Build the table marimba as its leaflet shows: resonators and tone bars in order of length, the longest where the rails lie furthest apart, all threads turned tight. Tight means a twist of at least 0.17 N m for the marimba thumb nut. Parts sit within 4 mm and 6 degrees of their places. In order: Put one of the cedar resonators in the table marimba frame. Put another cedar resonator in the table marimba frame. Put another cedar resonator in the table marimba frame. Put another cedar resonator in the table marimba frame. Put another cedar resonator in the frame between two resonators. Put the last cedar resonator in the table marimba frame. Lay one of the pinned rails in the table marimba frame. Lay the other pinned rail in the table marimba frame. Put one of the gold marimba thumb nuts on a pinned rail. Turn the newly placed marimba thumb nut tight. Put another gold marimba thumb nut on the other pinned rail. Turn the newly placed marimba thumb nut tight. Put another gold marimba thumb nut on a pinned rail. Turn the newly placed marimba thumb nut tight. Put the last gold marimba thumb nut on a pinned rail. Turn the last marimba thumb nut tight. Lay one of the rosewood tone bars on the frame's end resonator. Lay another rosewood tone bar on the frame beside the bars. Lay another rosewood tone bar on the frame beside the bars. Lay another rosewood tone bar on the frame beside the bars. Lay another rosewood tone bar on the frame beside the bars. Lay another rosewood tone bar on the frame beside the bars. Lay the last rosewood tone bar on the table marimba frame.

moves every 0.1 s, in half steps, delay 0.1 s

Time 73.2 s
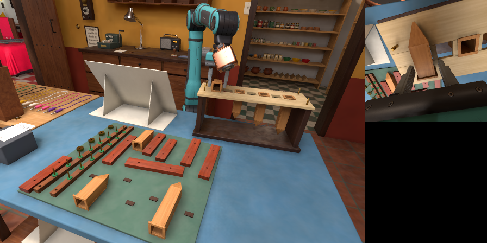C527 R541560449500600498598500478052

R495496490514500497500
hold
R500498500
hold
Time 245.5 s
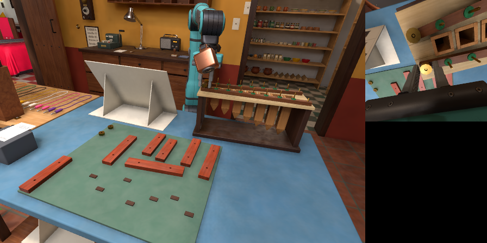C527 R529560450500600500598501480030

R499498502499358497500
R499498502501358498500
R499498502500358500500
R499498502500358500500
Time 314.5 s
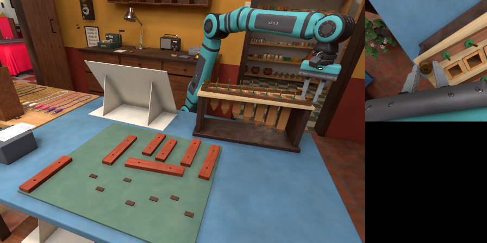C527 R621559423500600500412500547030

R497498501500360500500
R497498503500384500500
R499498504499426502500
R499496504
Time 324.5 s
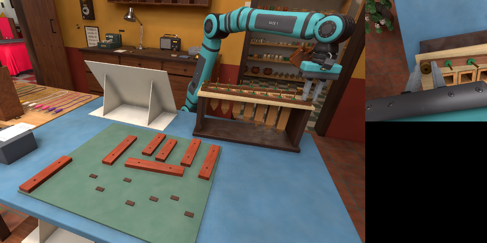C527 R621560423500600500403500524023

R499498504500642500500
R499498504500642500500
R499498504501642498500
R499498504500644500500
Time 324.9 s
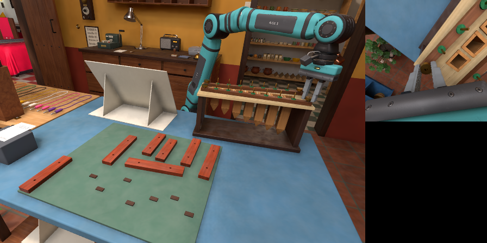C527 R621560423500600500448500586023

R499498504500644500500
R499498502500644500500
R499498502498644499500
R499498502498644499500
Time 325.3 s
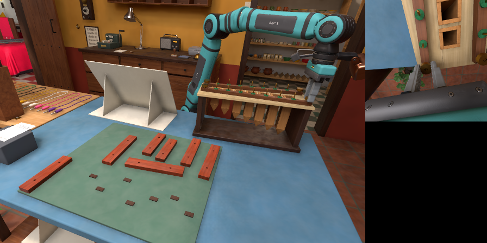C527 R621560423500600500526500597023

R499498502498642499500
R499498502498642499500
R499498502500642500500
R499498502500642500500
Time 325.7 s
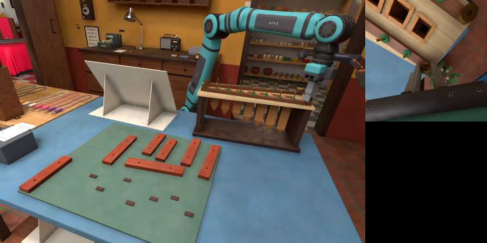C527 R621560423500600500588500548023

R499498502500644500500
R497498501500644500500
R497498501499644502500
R497498501499642502500
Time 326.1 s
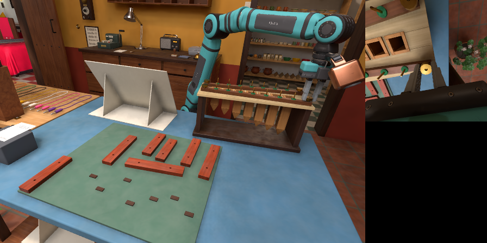C527 R621560423500600500595500469023

R497498501499642502500
R497498501500642500500
R497498501500642500500
R497498501500642500500
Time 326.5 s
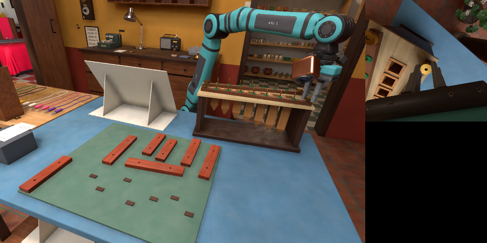C527 R621560423500600500544500410023

R497498501500642500500
R497498501500642500500
R497498501500642500500
R497498501502622501500
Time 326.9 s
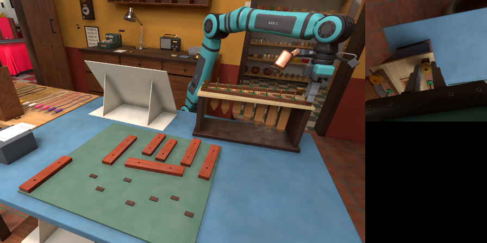C527 R621560423500600500466500406023

R497498501502580501500
hold
R497498501500512500500
hold
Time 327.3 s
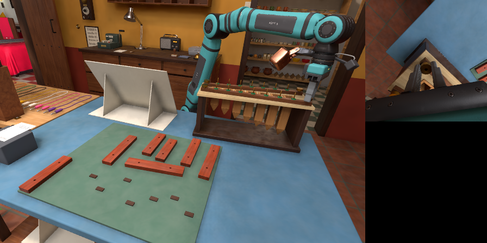C527 R621560423500600500428500430023

hold
R497498501500500500510
R497498501500500500507
hold
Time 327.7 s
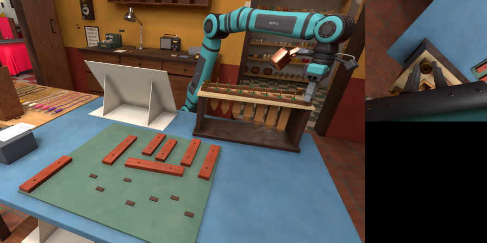C527 R621560423500600500428500431033

R499496504
R499496504500494500500
R499496504500458500500
R497496501500416500500
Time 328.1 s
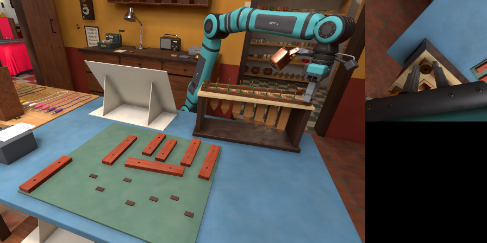C527 R621560423500600500429500430030

R497496501500380500500
R497496501500364500500
R499498504498358499500
R499498504498358499500
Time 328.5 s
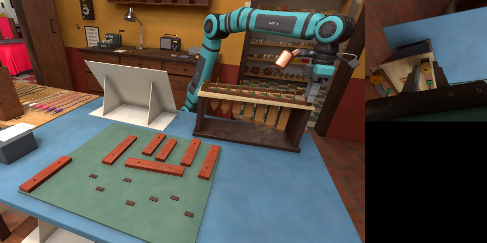C527 R621560423500600501485500401030

R499496504498358499500
R497496501500358500500
R497496501500358500500
R497498501500358500500
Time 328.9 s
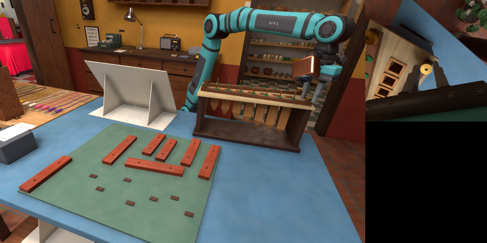C527 R621560423500600500561500421030

R499496504498358499500
R499496504499358497500
R499496504499358497500
R497498501501358498500
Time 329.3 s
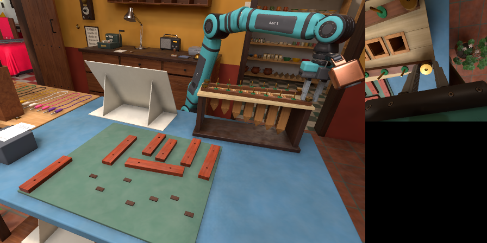C527 R621560423500600500599500489030

R497498501500358500500
R497498501500356500500
R497496501500356500500
R497496503501358498500
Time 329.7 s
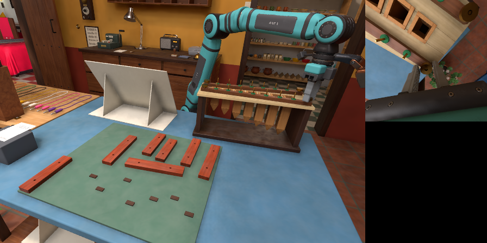C527 R621560423499600500576501564030

R497496501501358498500
R497498501501358498500
R499498502500358500500
R499498502500358500500
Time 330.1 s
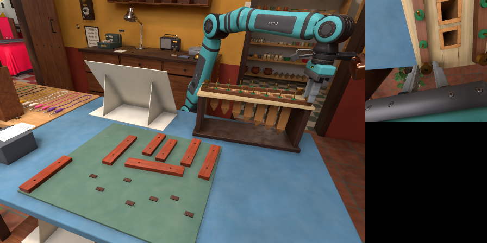C527 R621560423500600500506500600030

R499496504500358500500
R497496501500358500500
R497496501502358501500
R497498501502358501500
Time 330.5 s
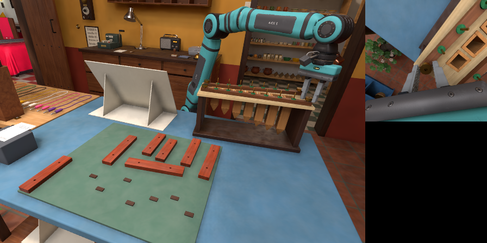C527 R621560423500600499433501574030

R499498502502358501500
R499498504500386500500
R499496504500430500500
hold
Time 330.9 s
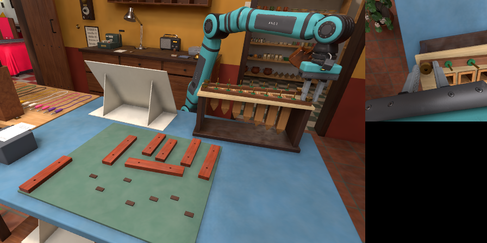C527 R621560423500600500400500509030

R497496501499492502500
hold
hold
R499498502500500500494
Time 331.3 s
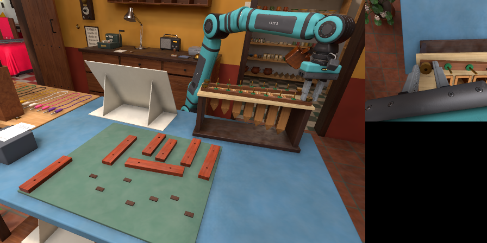C527 R621560423500600500400500502030

hold
R499498502500500500494
hold
R497496503500510500494
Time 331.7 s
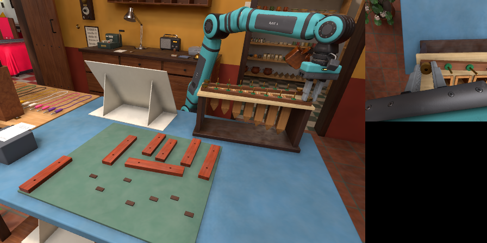C527 R621560423500600500400500501023

R497496503500550500500
R497496503500592500500
R497496503500624500500
R499496504500638500500
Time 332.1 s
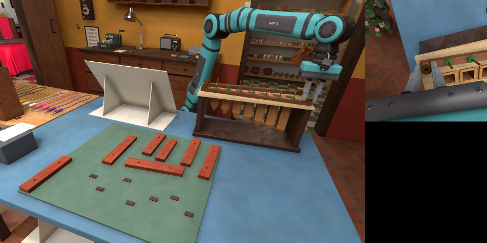C527 R621560423500600500405500531023

R499496504500642500500
R499496504498642499500
R499496502498642499500
R499496502498642499500
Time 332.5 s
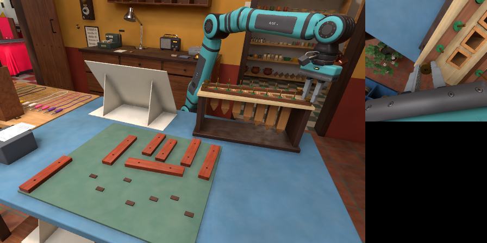C527 R621560423500600500456500590023

R499496502498642499500
R499496502498642499500
R499496502498642499500
R499496502498642499500
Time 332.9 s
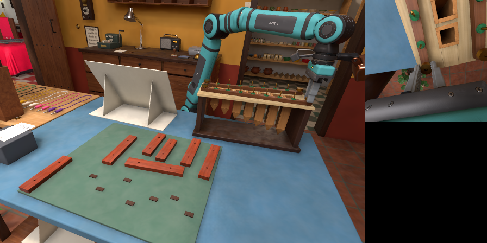C527 R621560423500600500534500594023

R499496502498642499500
R499496502500642500500
R497496501500642500500
R497496501500642500500
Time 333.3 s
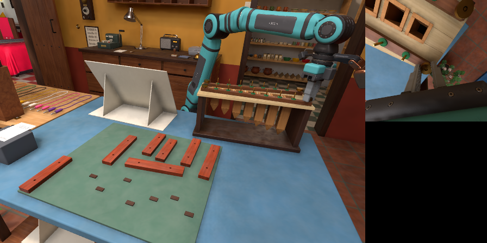C527 R621560423500600500591500541023

R497496501499642502500
R497496501499642502500
R497496501499642502500
R497496501499642502500
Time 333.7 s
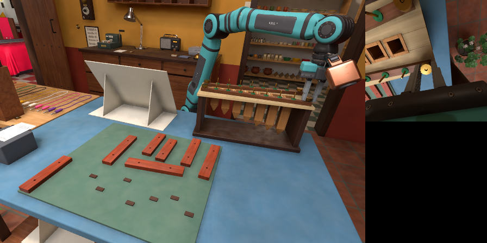C527 R621560423500600500593500462023

R497496501500644500500
R497496501500644500500
R497496501500642500500
R497496501500642500500
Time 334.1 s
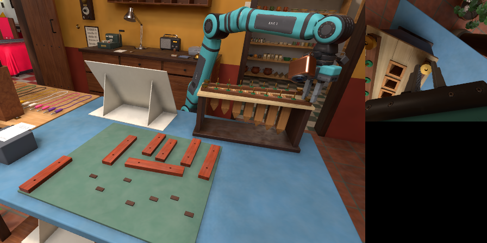C527 R621560423500600500537500407023

R497496501500642500500
R497496501502642501500
R497496501502640501500
R497496501500606500500
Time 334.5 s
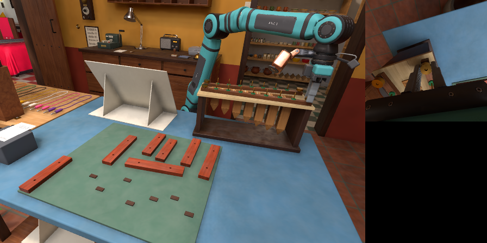C527 R621560423500600500459500409023

R497496501500562500500
hold
hold
hold
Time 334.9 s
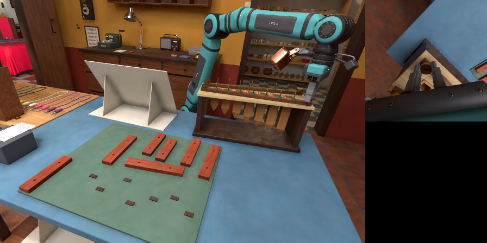C527 R621560423500600500428500430023

hold
R497496503500500500510
R497496503500500500507
hold
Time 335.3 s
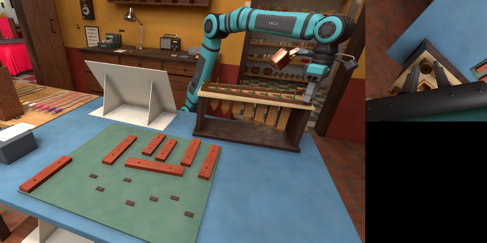C527 R621560423500600500428500431033

R499498502
R499498502500482500500
R499498502500442500500
R497498501500400500500
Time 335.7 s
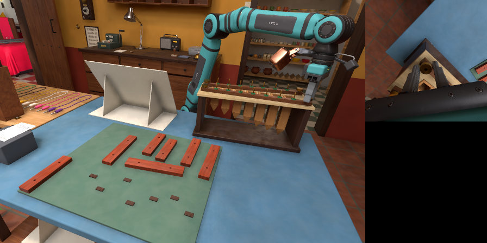C527 R621560423500600500431500428030

R497496501500372500500
R497496501500360500500
R499496504500358500500
R499498504500358500500
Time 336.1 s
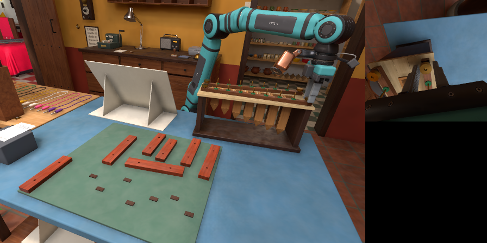C527 R621560423500600500493500400030

R499498504500358500500
R497498501498358499500
R497496501498358499500
R497496501498358499500
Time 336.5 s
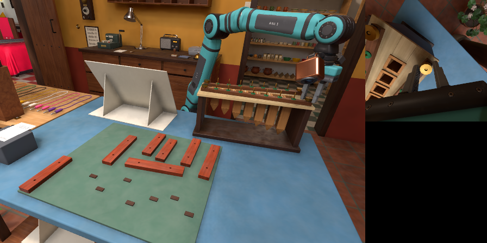C527 R621560423500600500567501426030

R499496504500358500500
R499498504500358500500
R499498504501358498500
R497496501501358498500
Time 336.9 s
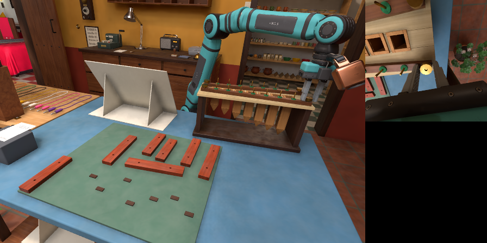C527 R621560423499600500600501497030

R497496501501358498500
R497496501501358498500
R497498501501358498500
R497496503501358498500
